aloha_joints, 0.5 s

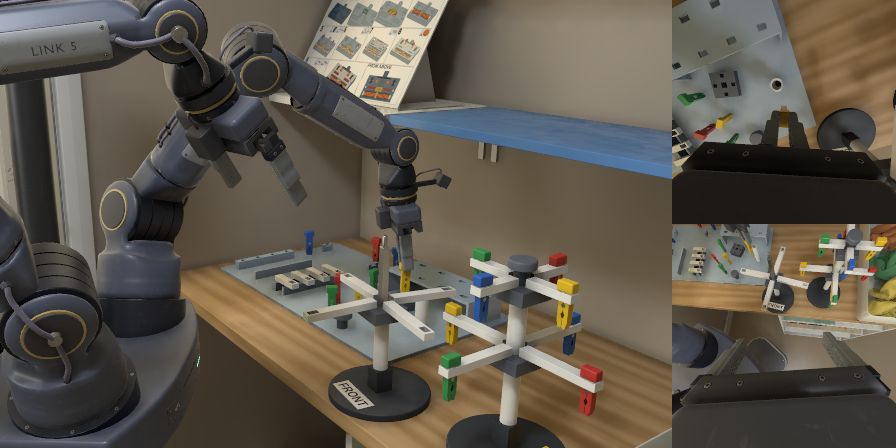R joints -26 -22 2 114 -5 66 -22, 308 -134 405, 38 41 -83, 73 -68 0, 110. L joints -36 48 -67 91 31 53 -23, 526 296 162, 14 4 -99, 20 -98 -1, 13. Torso joints 584. Base. Camera 405 -973 597, -1 96 -28, 100 1 2
[-0.620, 0.838, -1.173, 1.593, 0.549, 0.917, -0.402, 0.12, -0.454, -0.390, 0.030, 1.985, -0.088, 1.159, -0.383, 1.00, 0.584, 0.000, 0.000, 0.000]

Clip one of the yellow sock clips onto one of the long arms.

[-0.848, 0.973, -1.298, 1.329, 0.546, 1.255, 0.160, 0.06, -0.454, -0.389, 0.030, 1.984, -0.088, 1.158, -0.383, 1.00, 0.584, 0.000, 0.000, 0.000]
